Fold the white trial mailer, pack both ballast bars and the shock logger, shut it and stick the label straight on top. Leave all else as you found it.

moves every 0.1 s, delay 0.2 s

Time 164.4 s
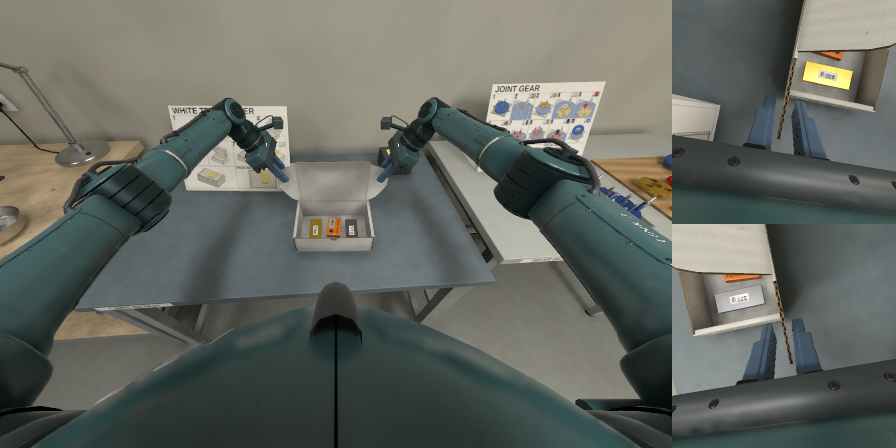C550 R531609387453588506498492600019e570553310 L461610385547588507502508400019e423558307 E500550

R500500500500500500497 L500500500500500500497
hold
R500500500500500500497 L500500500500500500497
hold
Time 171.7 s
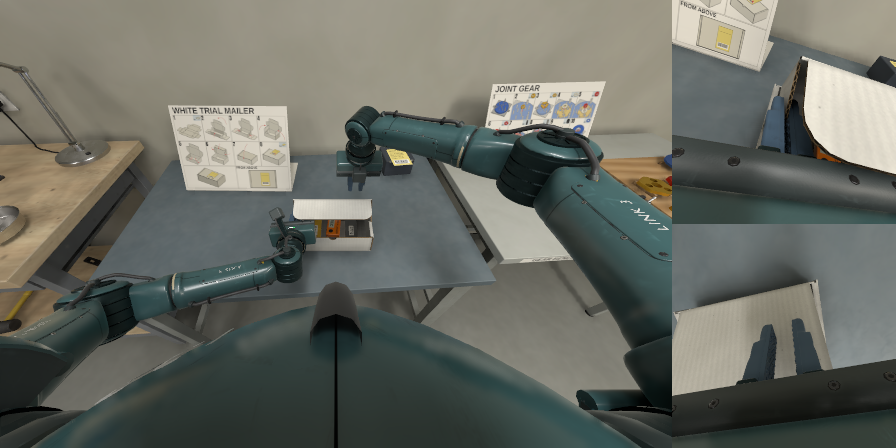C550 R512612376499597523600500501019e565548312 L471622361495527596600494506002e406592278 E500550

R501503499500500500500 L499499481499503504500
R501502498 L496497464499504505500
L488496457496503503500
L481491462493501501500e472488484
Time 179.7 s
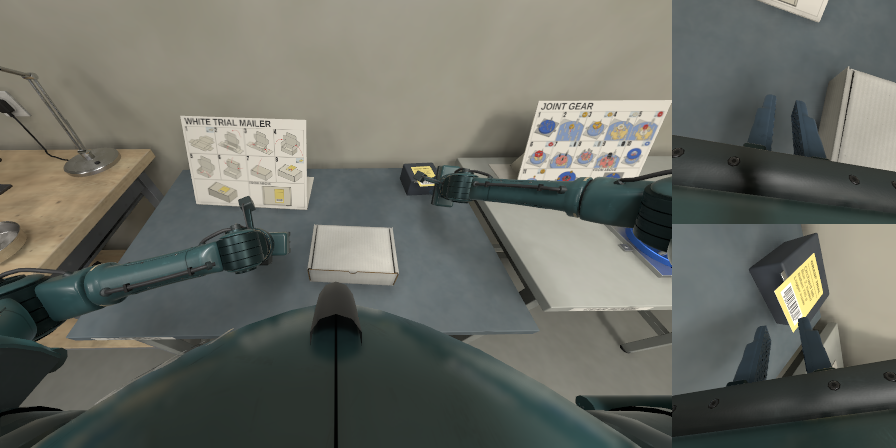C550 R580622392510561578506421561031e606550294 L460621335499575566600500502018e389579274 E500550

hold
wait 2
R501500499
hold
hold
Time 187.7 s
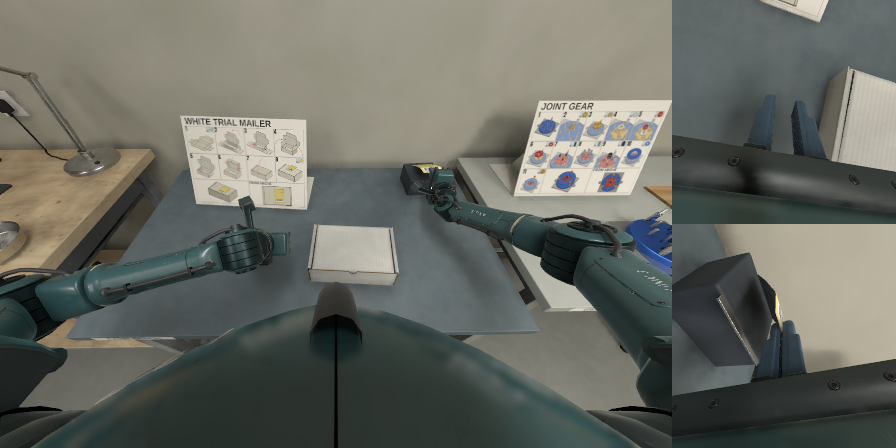C550 R582619412509514599499401514000e592573295 L460621335499575566600500502018e389579274 E500550

R500461500e517478500
R500474500e511483499
R500488500e505492500
Re501498501
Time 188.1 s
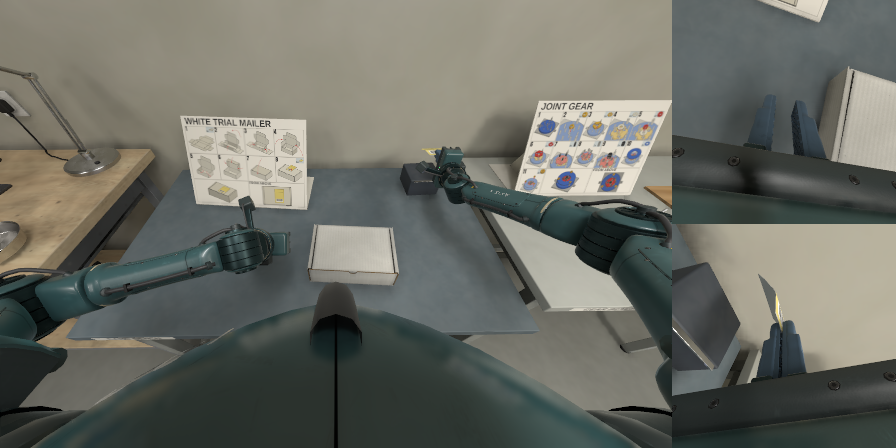C550 R583602413509514599499401514000e600564295 L460621335499575566600500502018e389579274 E500550

hold
hold
B495499498
B483496493
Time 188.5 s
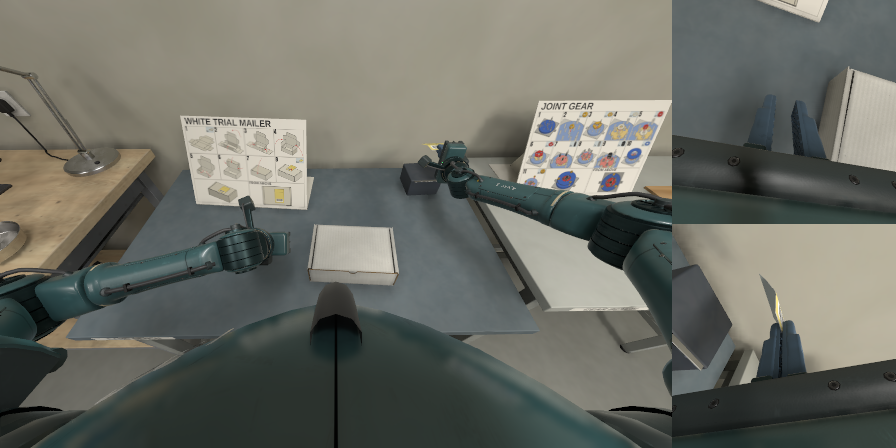C550 R583599413509514599499401514000e601561295 L460621335499575566600500502018e389579274 E500550

B468492486
R501497497501500500500 B457490481
B457490481
R500500500 B466492485
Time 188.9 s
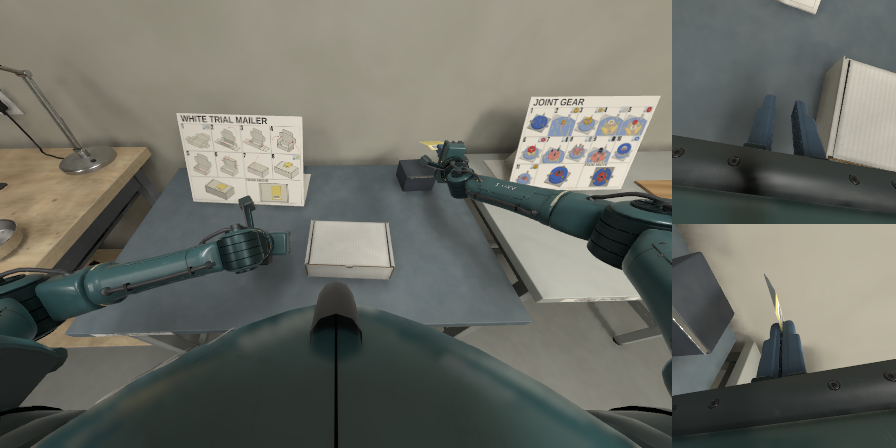C551 R583599413509515598499401515000e601561294 L460621334499576565600500502018e390579273 E500550

B483496492
hold
hold
hold
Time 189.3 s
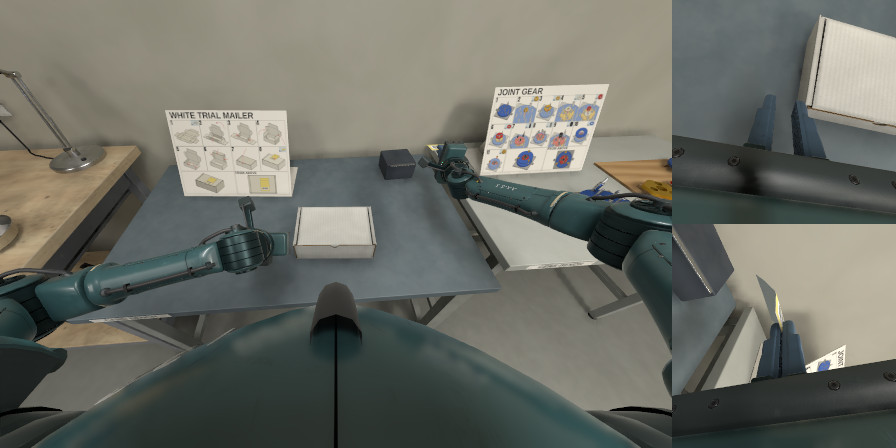C550 R583599413509513599499401514000e601562296 L460620335499575566600500502018e389579275 E500550

hold
hold
hold
hold
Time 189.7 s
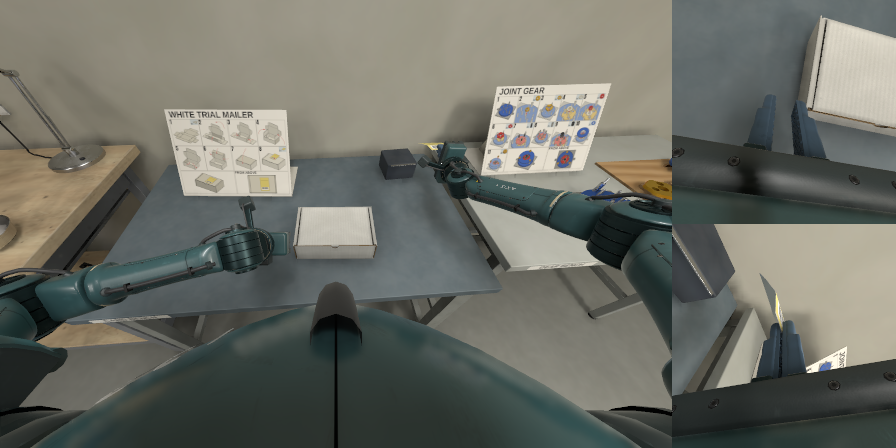C550 R583599413509514599499401514000e601562295 L460621335499575566600500502018e389579274 E500550

hold
R484494488 L512488508495505501500
R468491476500501500500 L524478518490510502500
R459496469 L534478526488513503500
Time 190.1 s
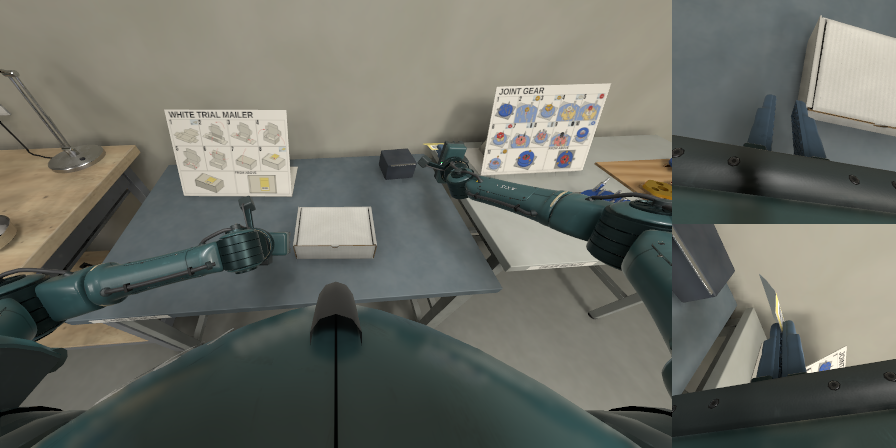C550 R582599413509514599499401514000e602561294 L460621335499576565600500501018e390579275 E500550

R458505468500502500500 L537487528488513504500
R456510467e494507502 L539491529488513503500
R455511467 L537492528487513503500
R456510467500501500500 L536491528488513503500
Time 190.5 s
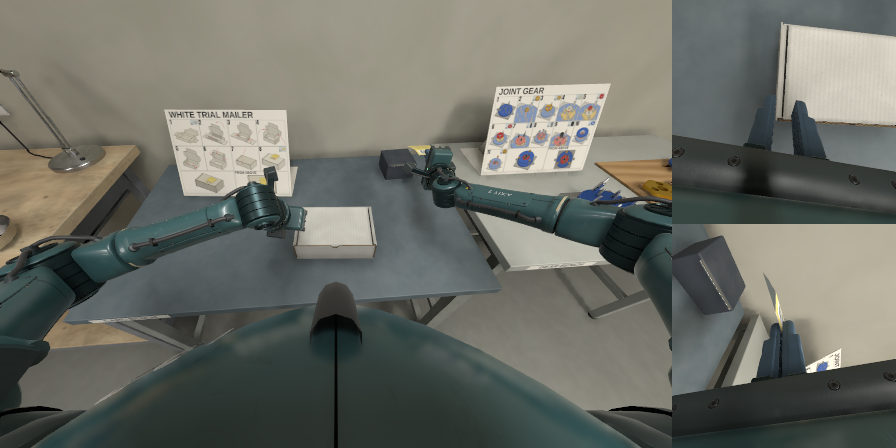C550 R568598402511514598499401514000e604562293 L472613344505585553599503485018e400576287 E500550

R456511467 L537491528488512503500
R456511468500501500500e481515507 L538491528488512503500
R456511468501501500500e477516508 L537493528488513503500
R456510467501502500500e475518507 L533501526488513503500
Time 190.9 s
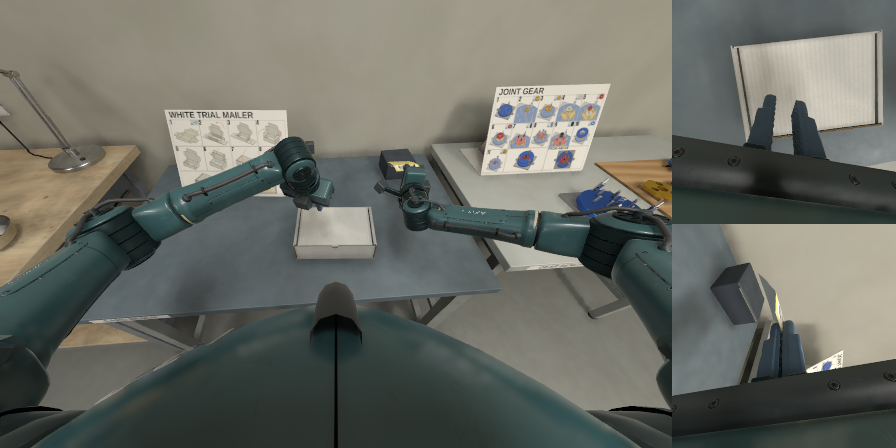C550 R547603386512514598499401514000e597568295 L489610358509594533593504465018e423568303 E500550

R456511467e473519505 L527510521489512503500
R456511468e470519505 L516510512494507502500
R456511468500501500500e468519503
R456510467e465520502
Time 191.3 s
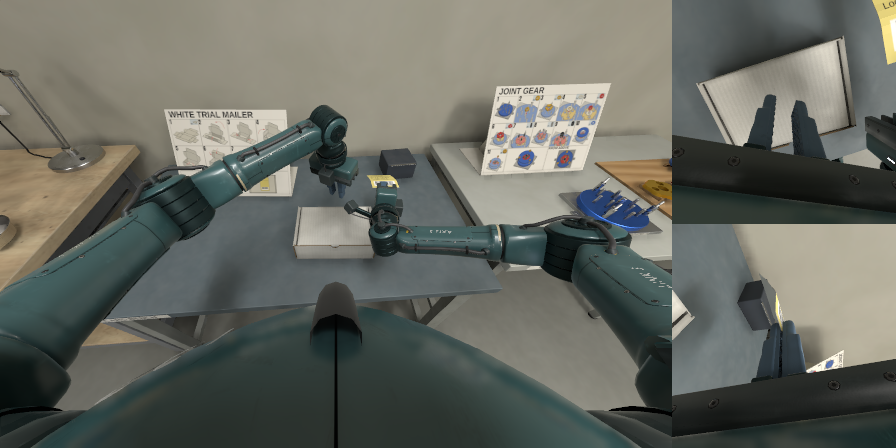C550 R528608372514514598499401514000e586576297 L502611368509599515586500448018e443562308 E500550

R456511467500501500500e463520500
R458515469500501500500e461521497 L500501501500500500500
R463517472500502500500e462519494
R477512482 L500500500
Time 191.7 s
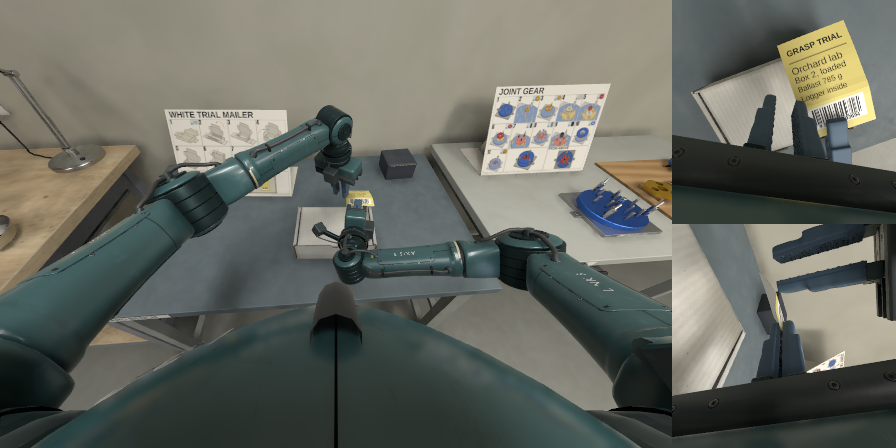C550 R510612358515514598499401514000e571584297 L502611368509598515585500448018e443562308 E500550

R491505493
hold
hold
hold
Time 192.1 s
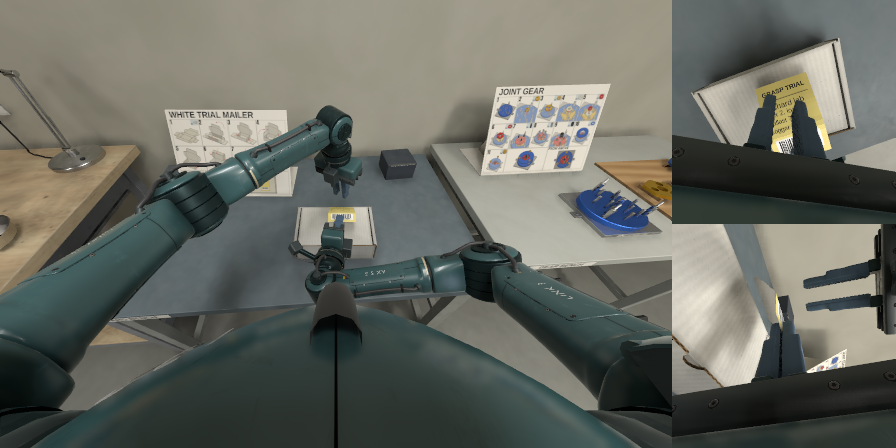C550 R502617352517513598499401514000e564587295 L503611368509598515585500448018e444562308 E500550

hold
R500500501
R500500502
hold
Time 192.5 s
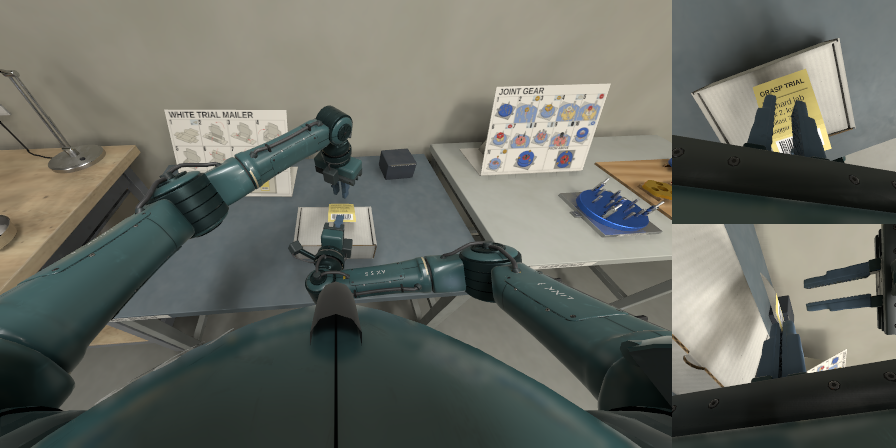C550 R502617352517514598500401514000e564587295 L502611368509598515585500448018e443562308 E500550

hold
hold
R500511499 L500513500
R500523498 L500526499
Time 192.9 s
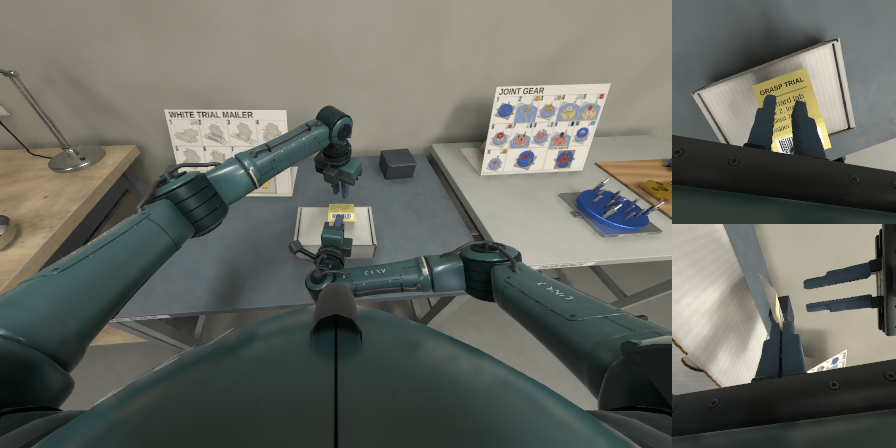C550 R502617353517514598500401514000e564587295 L502611368509599515585500448018e443562308 E500550

R499529497 L501533498
R499527497 L501531499
R500517498 L500530499
L499528499
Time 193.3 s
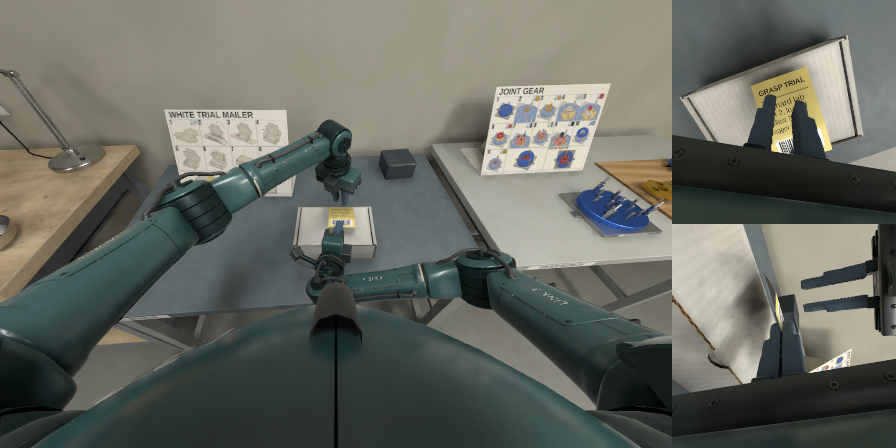C550 R502626352517513598500401514000e561591292 L503622368509599515585500448018e445567306 E500550

R500501500 L500527498
L500525499
L500516499
hold
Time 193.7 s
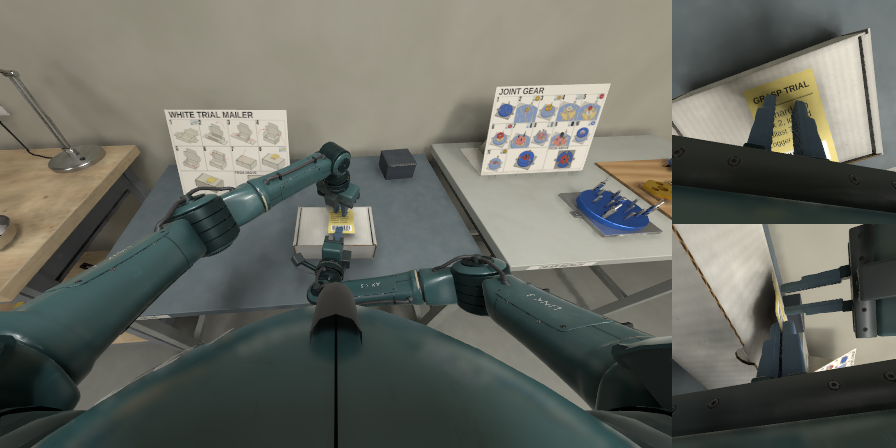C550 R502629352517513598500401514000e561592291 L503633367509599515585500448018e447571304 E500550

L499511500
hold
hold
R500499500500500500513
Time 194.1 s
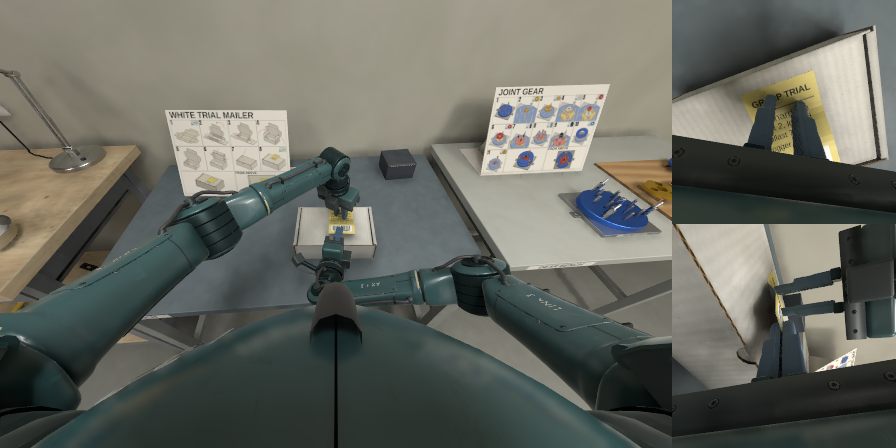C550 R502629352517514598499401514000e561592292 L503633368510598515585500447018e447571305 E500550

hold
hold
hold
R500501500
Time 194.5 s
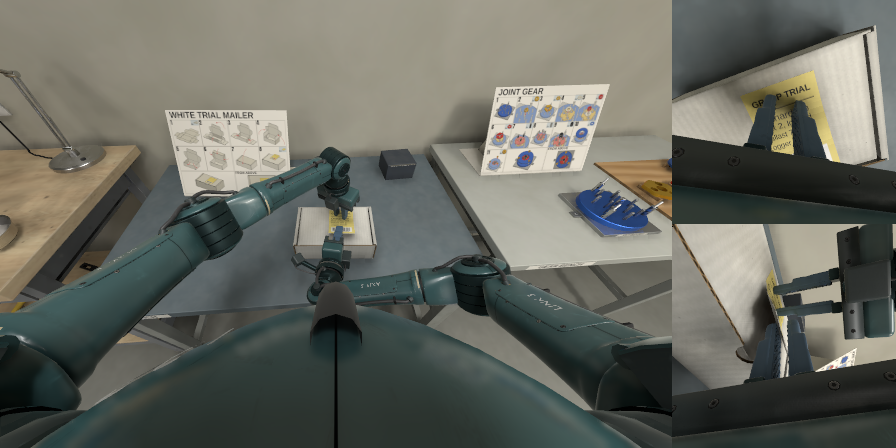C550 R502629352517514598500401514013e561592292 L503634368509598515585500447018e447571305 E500550

R501501493500498500500
R501501486500497501500 L499509498
R502500482500497501500e510500499 L499500493e490500501
R504498480500495500500 L500491486
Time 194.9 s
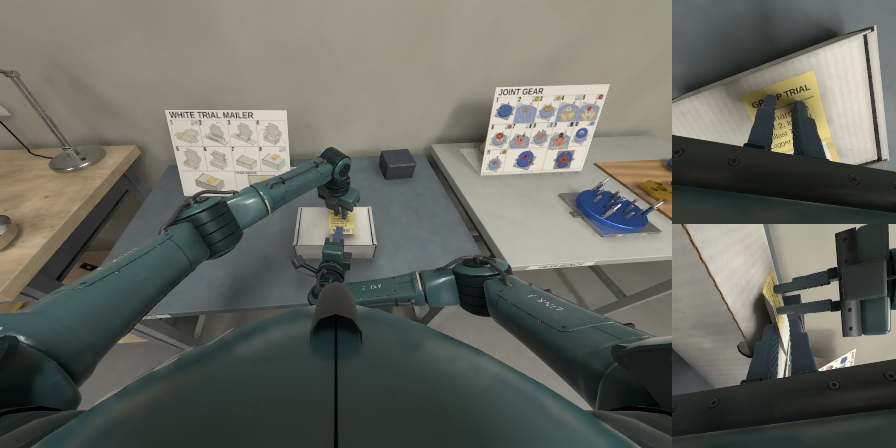C550 R502629348514514598500401514013e563593291 L503633368509598516585501447018e447571305 E500550

R515491476500490499500 L500490479
R528484472500485500500 L500496477
R538480475500483500500 L500510483
R543479480501484500500e565466494 L500518493
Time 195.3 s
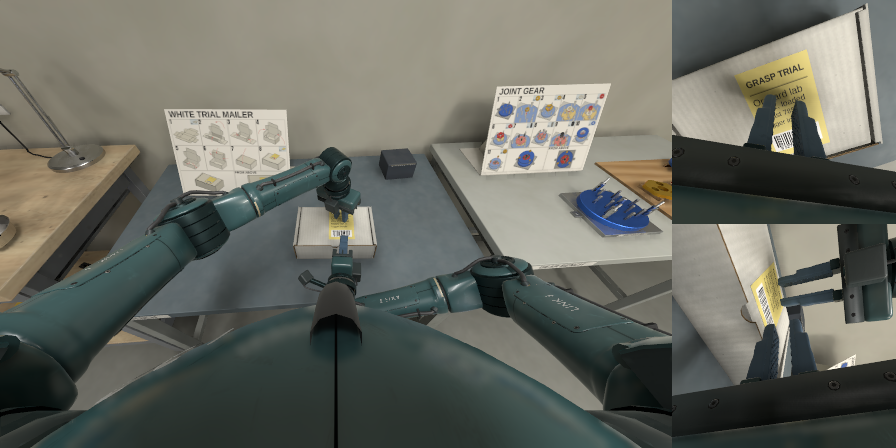C550 R508625338501514599497401514013e577589291 L503631360509598515585500448018e440573304 E500550

R546479485501486500500e563461490 L499514499
R544481489500489500500e557462484 L500508498
R529489495500494500500e536476486 L499499492
L499490484
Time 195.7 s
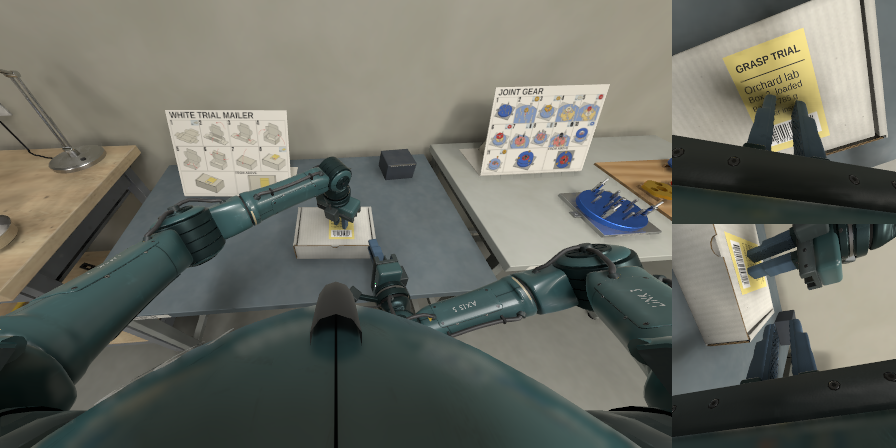C550 R527616331481514597495401513013e603574287 L503634359509598516585501448019e439574303 E500550

L500489479
R499499500500500500500 L500496478
L500511484
L500518494
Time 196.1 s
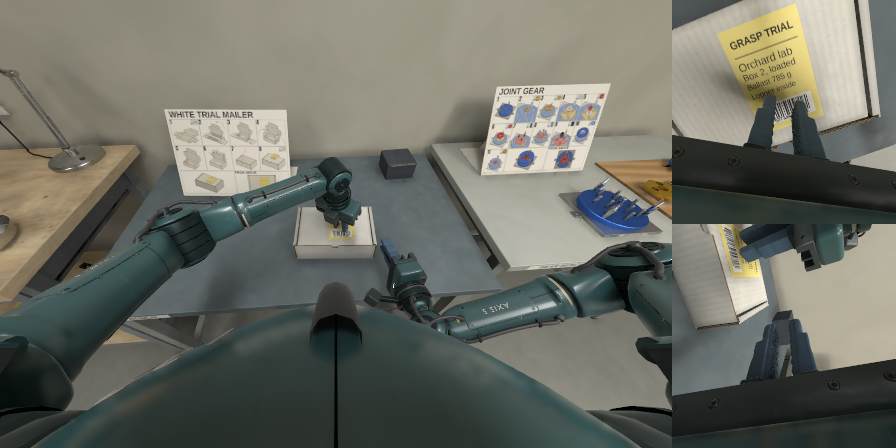C550 R529615330479514597494401513013e606572285 L503631350509598515585500448018e434576302 E500550

L500514499
hold
hold
hold
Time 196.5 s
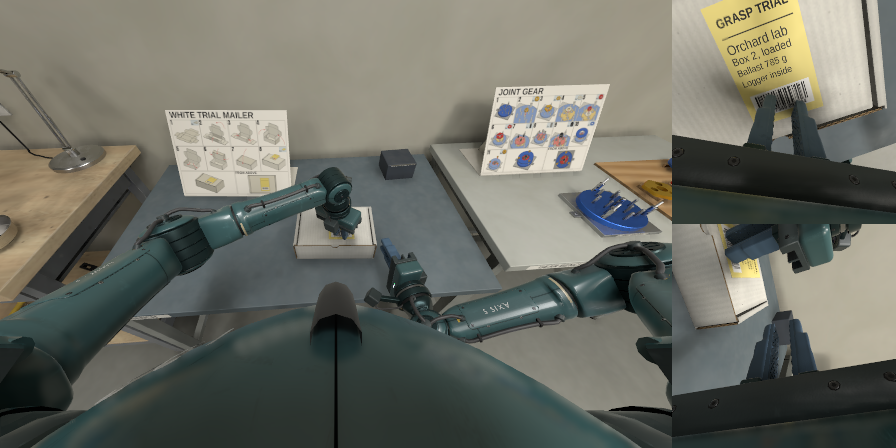C550 R529615331479514597494401513013e606572286 L503634349509598516585500448019e434578301 E500550

R500501501
R501502502
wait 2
R500501501
hold
